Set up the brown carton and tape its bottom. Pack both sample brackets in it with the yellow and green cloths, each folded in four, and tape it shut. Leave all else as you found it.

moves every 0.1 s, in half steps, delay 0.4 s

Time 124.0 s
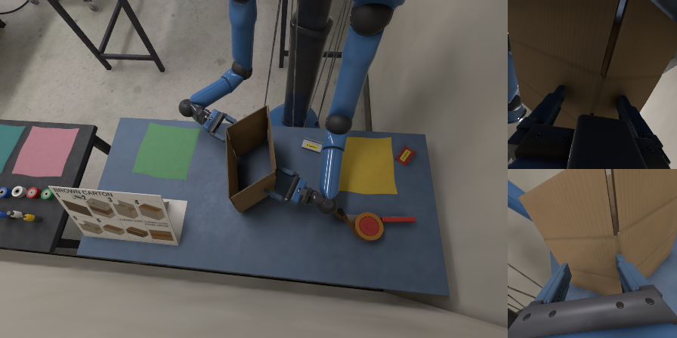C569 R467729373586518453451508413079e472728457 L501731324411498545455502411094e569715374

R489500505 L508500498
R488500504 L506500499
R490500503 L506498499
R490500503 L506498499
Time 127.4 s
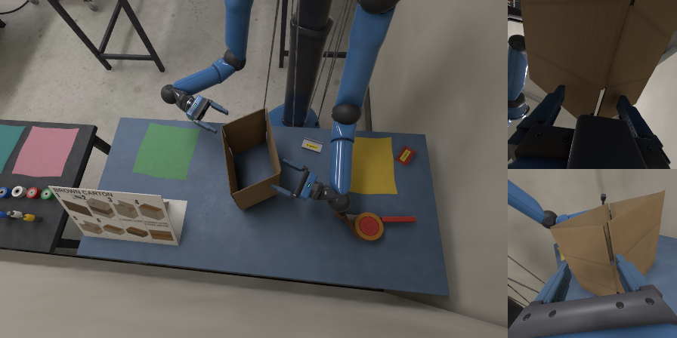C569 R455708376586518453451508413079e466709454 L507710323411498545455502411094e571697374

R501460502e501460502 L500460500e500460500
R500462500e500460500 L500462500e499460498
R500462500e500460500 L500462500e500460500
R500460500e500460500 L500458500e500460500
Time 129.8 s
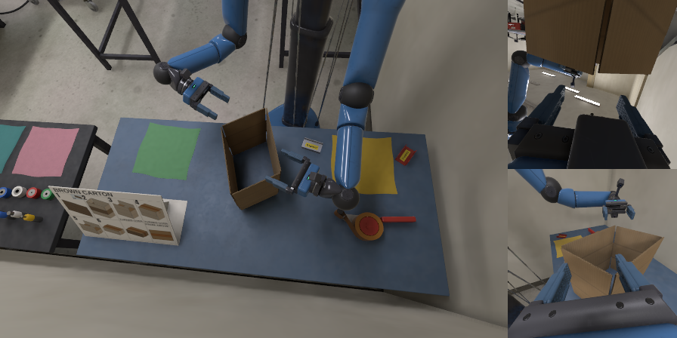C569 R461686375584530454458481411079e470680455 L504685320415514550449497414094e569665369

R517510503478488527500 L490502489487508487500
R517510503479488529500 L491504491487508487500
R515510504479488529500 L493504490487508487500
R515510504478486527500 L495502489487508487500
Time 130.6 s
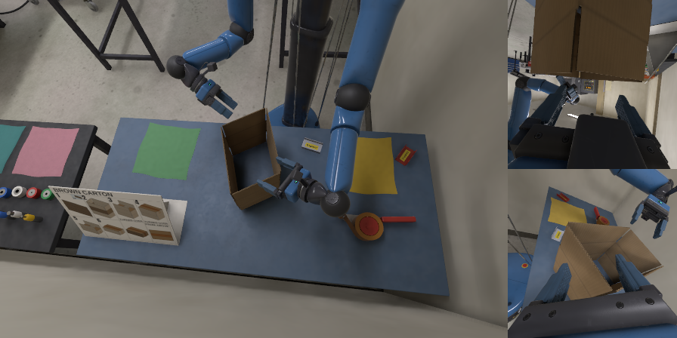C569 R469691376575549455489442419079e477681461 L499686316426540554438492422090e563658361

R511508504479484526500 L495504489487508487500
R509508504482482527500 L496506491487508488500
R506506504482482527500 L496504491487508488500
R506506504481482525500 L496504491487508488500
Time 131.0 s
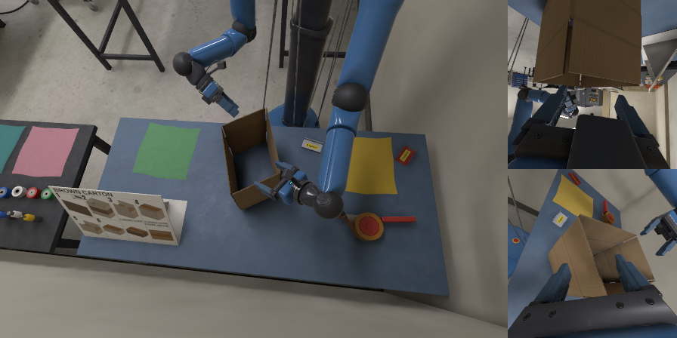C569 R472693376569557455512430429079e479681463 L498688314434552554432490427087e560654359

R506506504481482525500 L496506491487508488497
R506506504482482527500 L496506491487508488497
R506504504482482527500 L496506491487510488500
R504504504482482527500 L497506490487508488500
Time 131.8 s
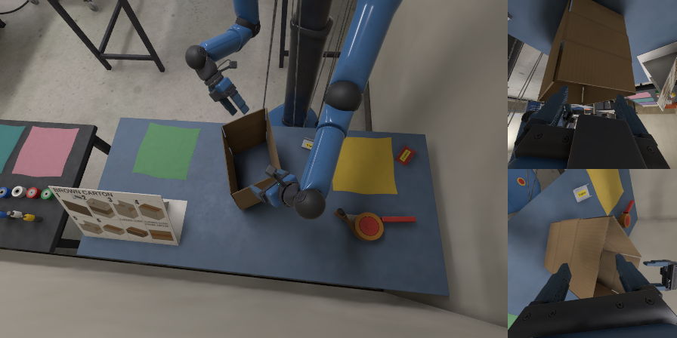C569 R475696378553571454561430462079e483681469 L496691309454574548421490440084e553648355

R502500504484480526500 L496504491487508488500
R500500504484478526500 L496504493487510488500
R499500503484478526500 L498506492487510488497
R501500502487480527500 L496504493488508490500
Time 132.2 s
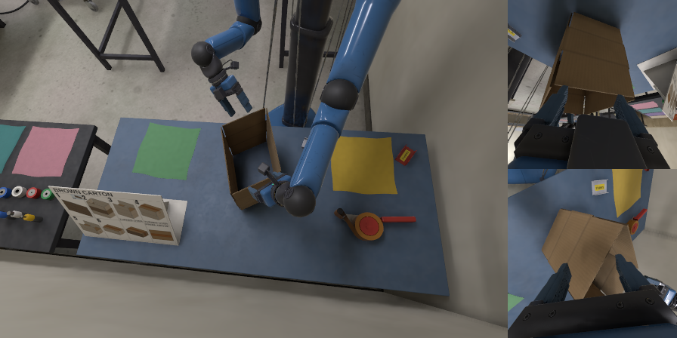C569 R476697378545576453579441481079e484681472 L495692307463582543416491446084e549646355

R501498502487480527500 L496502493488508490500
R499496503487478527500 L496502491487508488500
R497498504487478527500 L496502491487508488500
R496496502487478527500 L496502491488508490500
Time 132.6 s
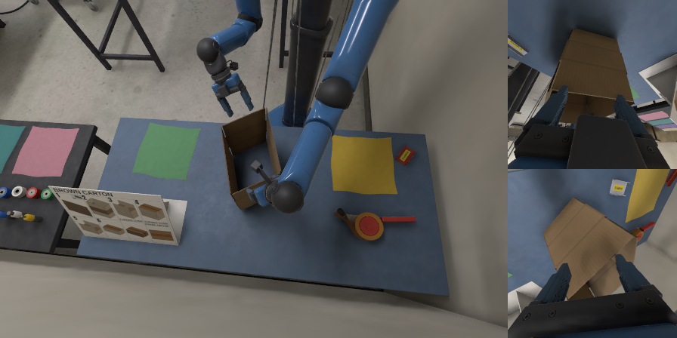C569 R476697379537579450591458502079e485680475 L494693305474589537412494453084e546644355

R496496502488480526500 L496502493488508490500
R499504503489482523500 L497508495488506490500
R499512503491484518500 L497516495492506493500
R499518503493490513500 L498524496496504496500
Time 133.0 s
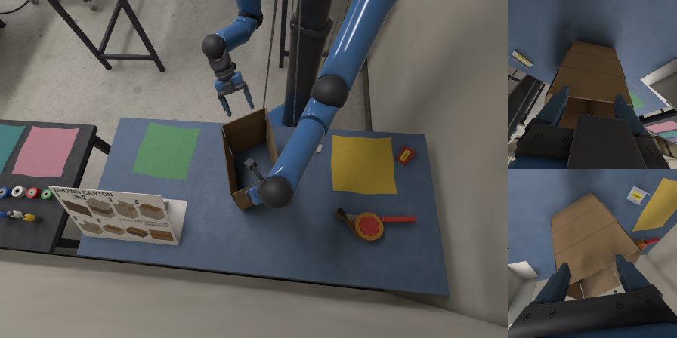C569 R476697379528581448596480521079e485680479 L493694303483594530409497459081e542643355

R500520500496494509500 L499526498496502497500
R500518500 L499522498
R500514500 L500516500
R500508500 L500508500
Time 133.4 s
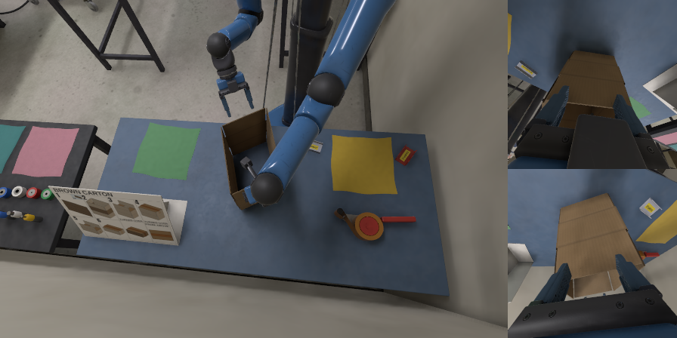C569 R475698380523581446594496533079e486679482 L492696302490597524407499463081e540642356

hold
hold
hold
R501500497 L499500503
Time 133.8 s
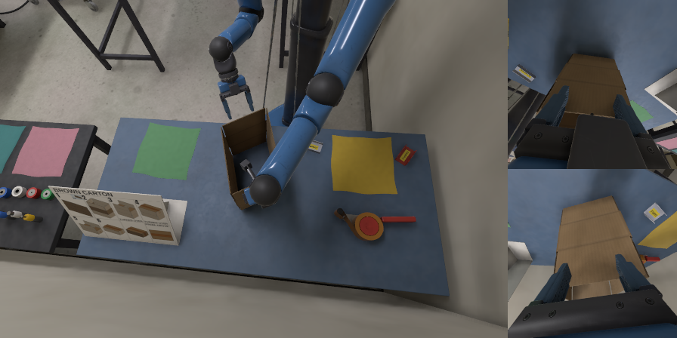C569 R475702380521581445593500536079e486679484 L492701302491597522407500464081e539642357

R502500495 L498500505
R504500494 L497502508499500498500
R504502491 L498502510
R506502490 L496502511
R504500491 L496500511
R504500491502502499500 L496500511500502500500
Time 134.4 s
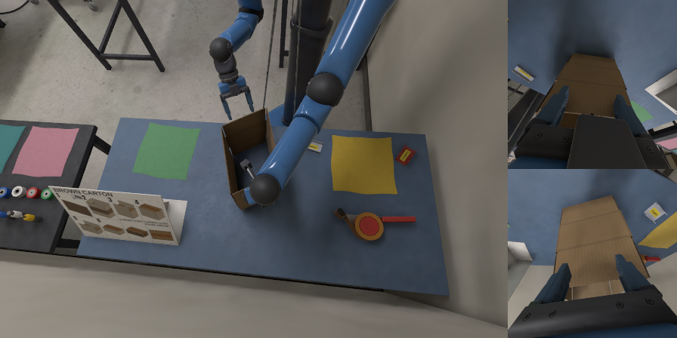C569 R475703379521581445593500536079e486679484 L492701302491597522407500464081e539643357

R504502491 L496502511
R504502489 L496502511
R504500489 L496502511
R504500489501502502500 L497500513500502500500
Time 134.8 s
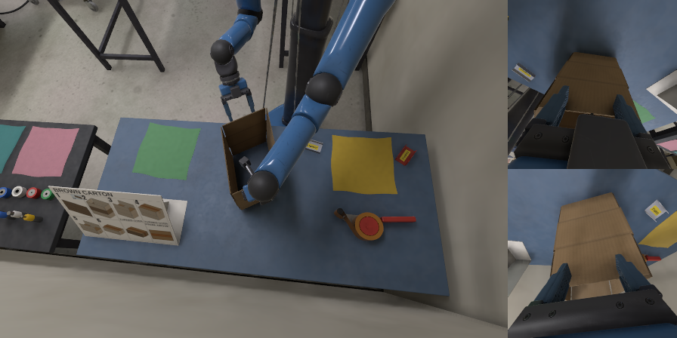C569 R476703377521581445593500536079e485679482 L491702304492597522407500464081e539645359

R502502490 L497500513
R504500489502502499500 L497502513500502500500
R503500487502502499500 L497504513500502500500
R503502487501502502500 L497502513500502500500
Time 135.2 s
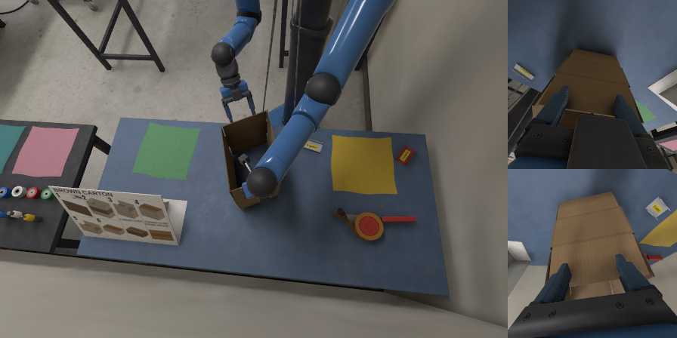C569 R477703374521581446594500535079e484680480 L490702307492597522406500465081e539647361

R503502487501502502500 L497502513500502500500
R503502487502502499500 L497504513500502500500
R503504487502504499500 L497504513500504500500
R504504489 L497504513
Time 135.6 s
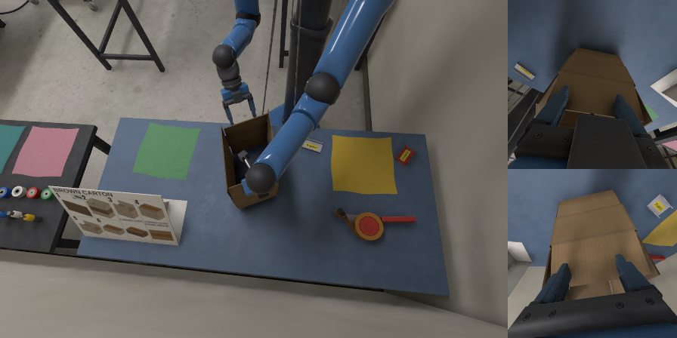C569 R477703372519582446594499533079e483680478 L490703309493597521406500466081e539649363

R502504490501502502500 L499504512
R501504488 L498506514500502500500
R500504487501502502500 L498508514502504499500
R499506485503504501500 L498510514502504499500
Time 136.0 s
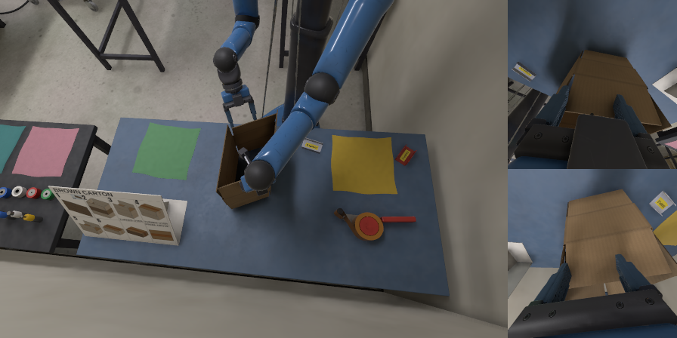C569 R478704370518583447595499532079e482680475 L490703311493598521405500468081e539651364

R499500498500500500500 L499502498500500500500
L502502495502500499500
hold
R498500496500502500500
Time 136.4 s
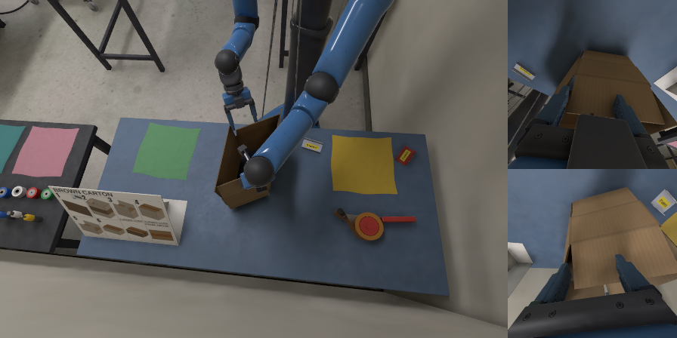C569 R478705368517584448595500531078e482681473 L489703313493598520405500469080e539652366

hold
hold
hold
R497500499498504501500 L502502499
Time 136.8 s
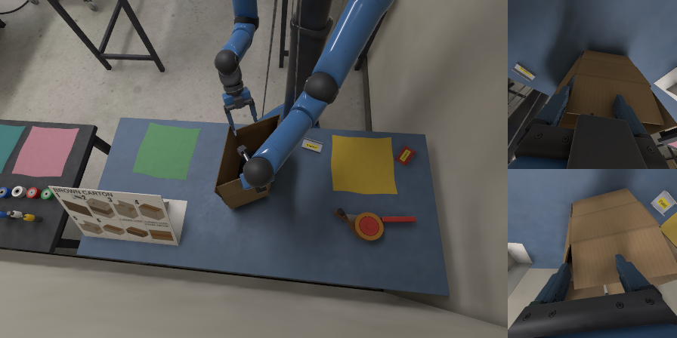C569 R478705368517584449595500531078e482681473 L489703313493598520405500469081e539652366

R496498502 L504502496
R495496507 L505500493
R495496512 L507498487
R494494514500500500500 L507494483
R491492518 L509490482500500500497
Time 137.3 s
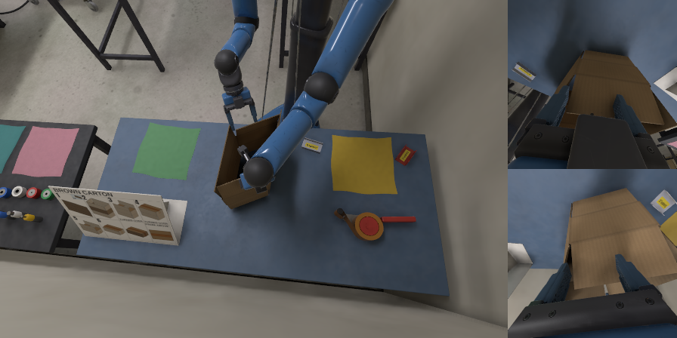C569 R478705369517584448595499530078e482681474 L489703313493598520405500469081e539652366

R494486519 L507486483
R495480516 L506482486
R495472512 L506474486
R497466508500500500497 L505468488
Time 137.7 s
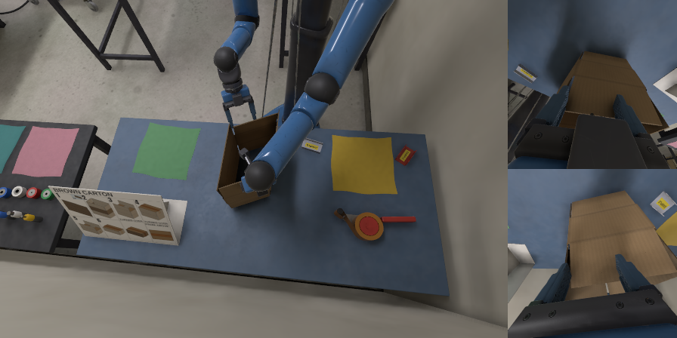C569 R477704371517584448595500530079e482680476 L490703310494598521405500470081e539650363

R499464507502502499500 L503466492500498500500
R500466504501506497495 L501468493500494500496
R501474502504512494500 L499476494499486498500
R501484502505518493496 L496486497499478498500
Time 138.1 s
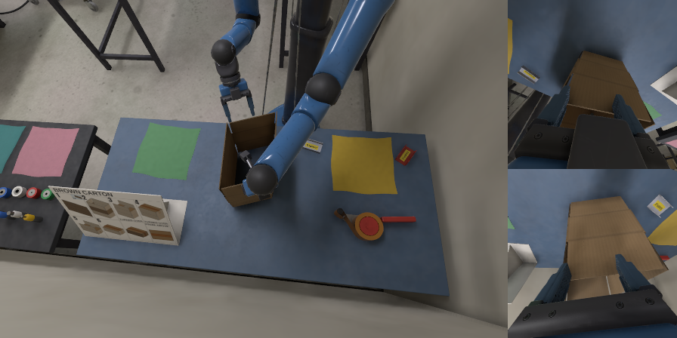C569 R476699374517584448595500530079e483680477 L492699306494598521405500470078e539647361

R502492499506522490500 L494496501496472497500
R502498499507526487500 L494502501496468497497
R504500498509528487500 L494504501496466497500
R504500498509528487496 L494504501496466497500
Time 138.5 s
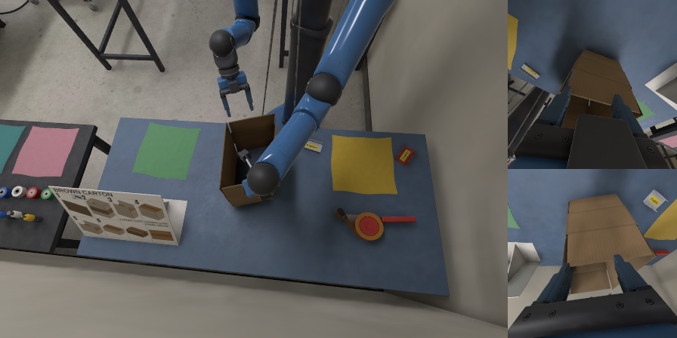C569 R476692375516584448597497525074e482681474 L492692305493598520407501464074e539645359

R504502498510530488500 L493504504497466499500
R504502498508530489500 L493502504497464499497
R504500498507528487500 L494502501497464499500
R504500498507530487497 L495504503498466501500
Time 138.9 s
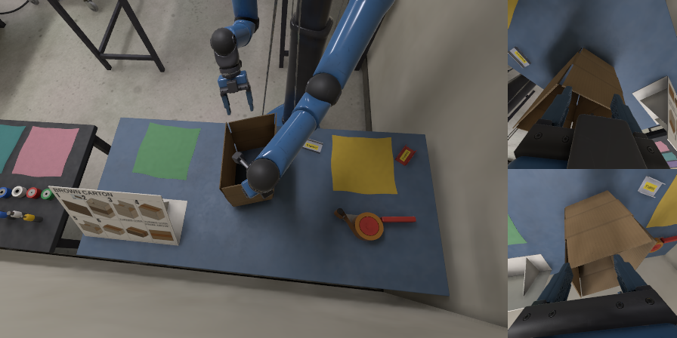C569 R476691375514586450599487505073e482681473 L491692305490598516418501443071e539648361

R504500498505530488500 L493502504498466501500
R504500498505530488500 L495502503498464501496
R504500498507530487500 L495502503499464503500
R504502498506530490497 L493502504499466503500
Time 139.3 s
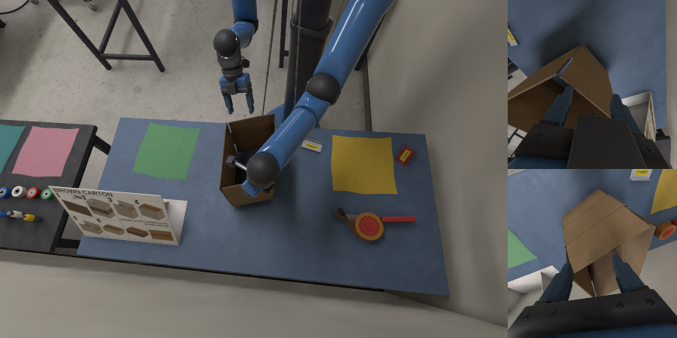C569 R477692375511587453596478482069e481681471 L489693305488599510437500423068e540651364

R504502498506530490500 L493500504499466503500
R504500498505530488500 L495500503499466503497
R504500498504530489500 L495500503499466503500
R504502498504530489497 L495500503500464504500
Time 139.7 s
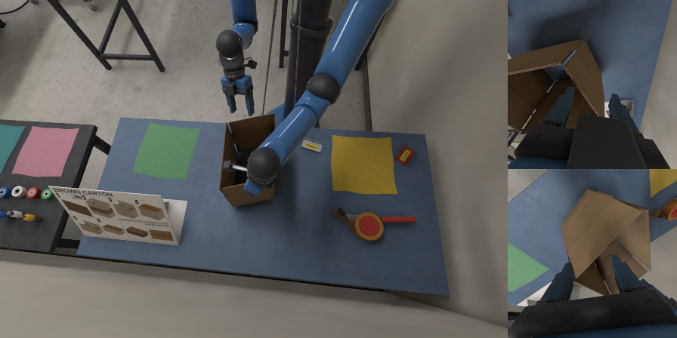C569 R478692374508589455586471458066e480681469 L488693306484599506460499408064e541654366

R504502498504530489500 L496500504502464504500
R506502499504530491500 L494498505502466504497
R506502499504530491500 L494498505501466506500
R504500498504530489497 L496500504501466506500
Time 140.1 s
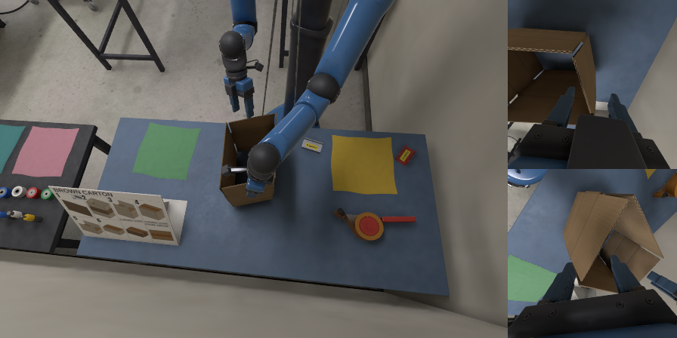C569 R478692374505590456571466439063e480681467 L486693306481598500486498401061e542656369

R504500498502528490500 L497500504500470504500
R504500498503524492500 L496498502500474504500
R502500499502516495500 L496498502502482504500
R502500499501510497500 L498498501501490502500
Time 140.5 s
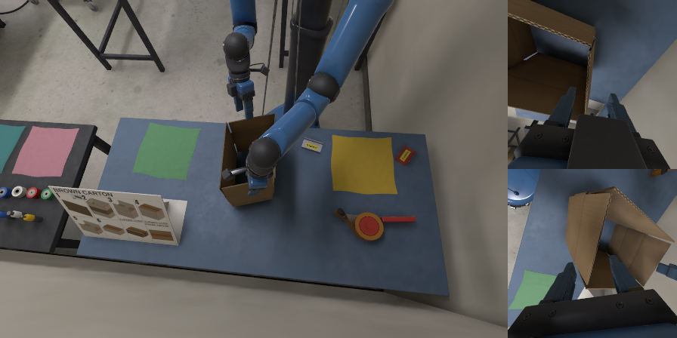C569 R479693373502591458555464424060e480681466 L485693307479598497510499401058e543659372

hold
R500500500 L501500502500498500500
R500500500500500500500
hold
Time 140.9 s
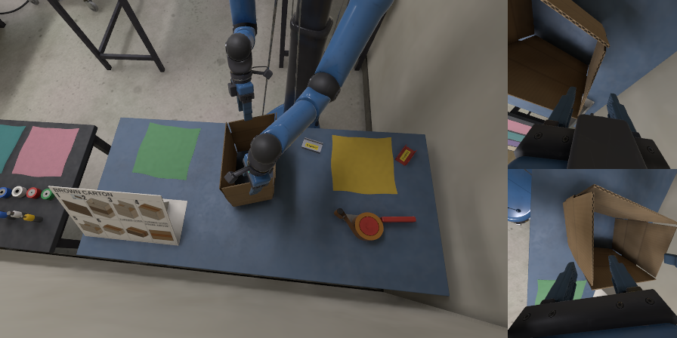C569 R480693373500592460535462414057e480681464 L484693308476597492533501406058e544660374

L500500500
R501502502502502499500 L497502499500502500500
R504504503503504501500 L496504500500506500497
R505506502505506502500 L494506501499508498500
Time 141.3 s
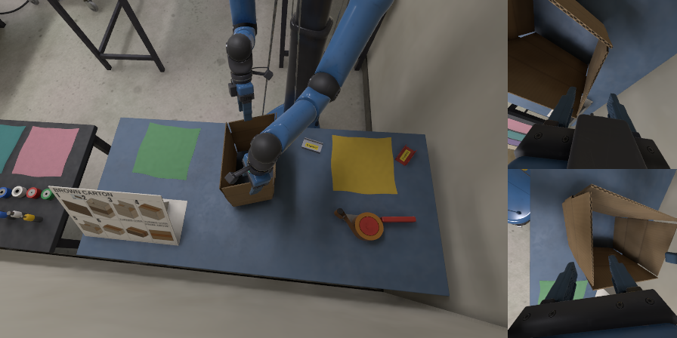C569 R480693373500592460533462413057e480681464 L484693308476597492536501407058e544661374

R505508502505508502500 L493506499501508497500
R505508502505508502497 L495506498501508497500
R505508502505508502500 L496508500499508498500
R507508501505508502500 L494508501499508498500
R506508504507508501500 L493508499501506497500
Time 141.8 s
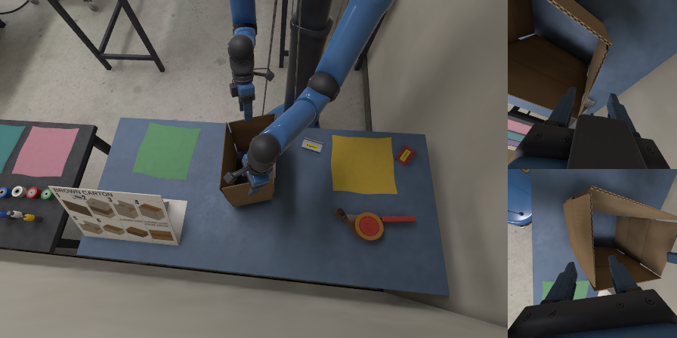C569 R481694373498592461531464412057e480681463 L484694308476597492533501406058e543660374

R506508504507508501500 L495508498501506497500
R505510502505506502500 L496508500500506500497
R503510501505504502500 L496510500500506500500
R503510501505504502500 L498510501
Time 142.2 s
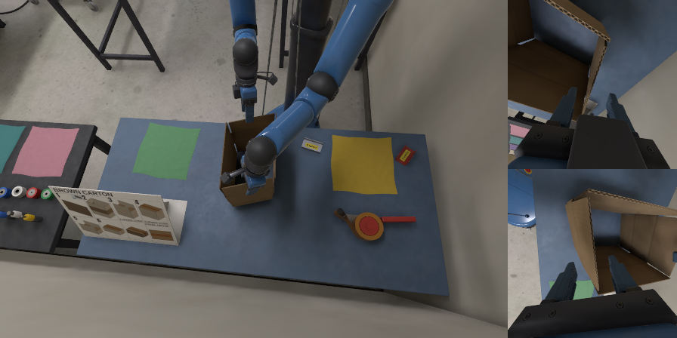C569 R482696373495594466525469408055e480681462 L482696308478597494526500403055e542659373

R504510503505504502500 L498510501499504498500
R504510503505502502495 L498510501499504498497
R501510502505502502500 L497510499
R500510500505500502500 L498510501
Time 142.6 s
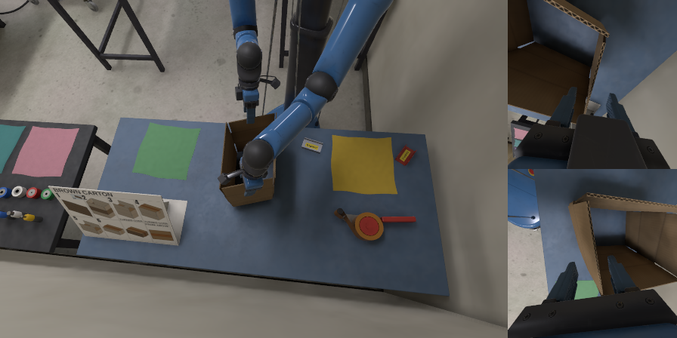C569 R483698374492595471521473406054e480681460 L481698308478598495522500402055e541658372

R500510500506500499500 L500510500
R501512502506500499500 L500512500
R501512502505500502497 L500512500500500500497
R500510500504500503500 L501510502
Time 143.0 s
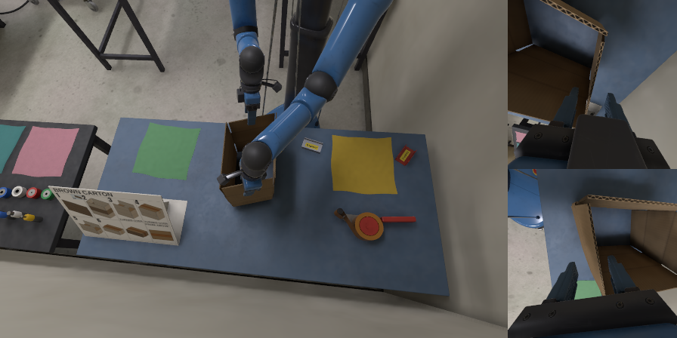C569 R484700374490596475519477404054e481681459 L480700308479598495519499402049e541658372

R498510501504500500500 L501510502
R498510501504500500500 L500510500
R500510500505500502500 L500510500
R501510502 L500510500
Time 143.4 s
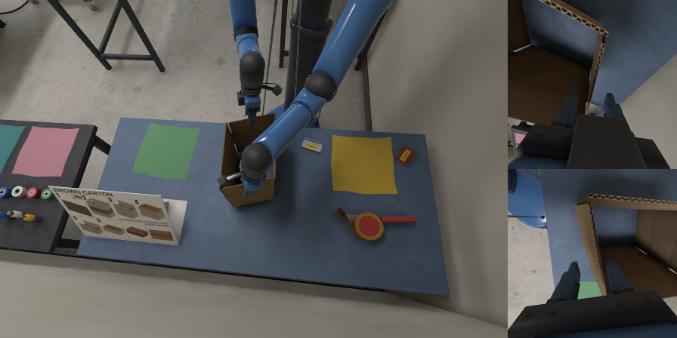C569 R484703374490597480519482403046e481681457 L480703307479598496519500402046e541658372

R501510502504500500497 L500510500500500500497
R500510500505500502500 L500510500
R500510500505500502500 L500510500
R501510502 L500508500
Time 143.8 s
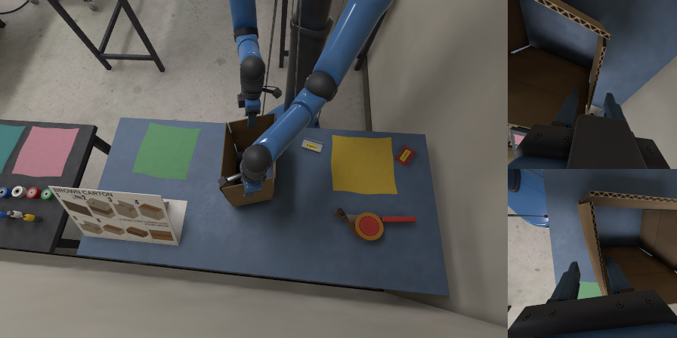C569 R483706374489598484519486403046e481681456 L480706308479598496519500402046e541658373

R500508500503500501500 L500506500
R498506501 L500504500
hold
hold
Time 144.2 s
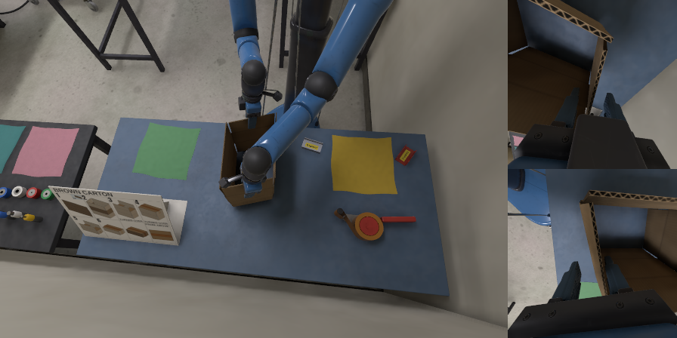C569 R483708374488599487519490402043e481681455 L480708307479598496519500402046e541658373

hold
hold
R500500500500500500496 L501500502500500500496
hold
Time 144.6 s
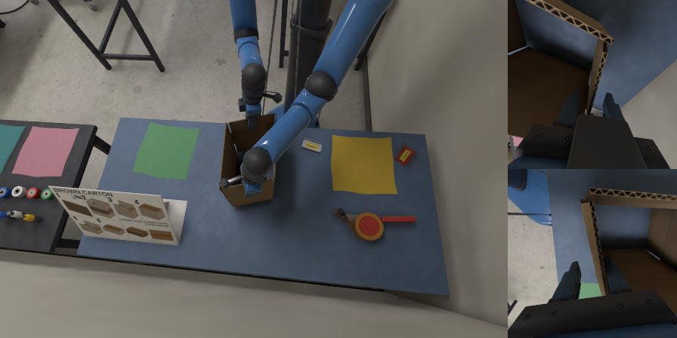C569 R483709374488599489519491402043e481681455 L480709307479598496519500402043e541659373

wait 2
R501498502500500500496 L498500501500500500496
hold
R500500500500500500496 L500498500500500500496
hold
R500500500500500500496 L500500500500500500496
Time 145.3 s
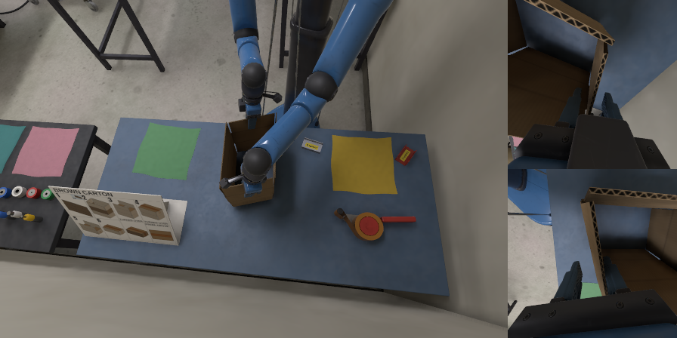C569 R483709374488599489519491402039e481681455 L480709308479598496519500402039e541659373

L500500500
R500498500500500500496 L500498500500500500496
hold
R501500502500500500496 L500500500500500500496
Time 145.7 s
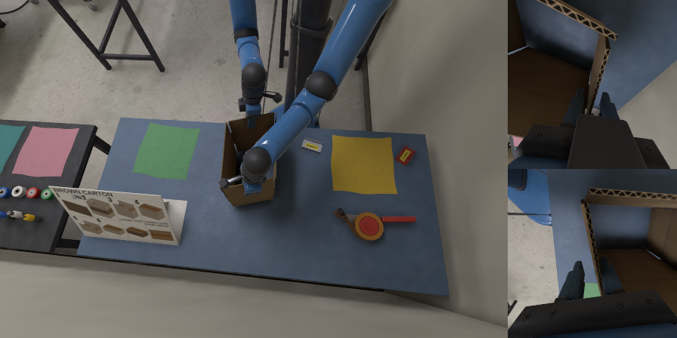C569 R483709374488599489519491402031e481681455 L480709308480598496519500402030e541659373

hold
R500500500500500500496 L501500502500500500496
hold
R500500500500500500496 L500500500500500500496
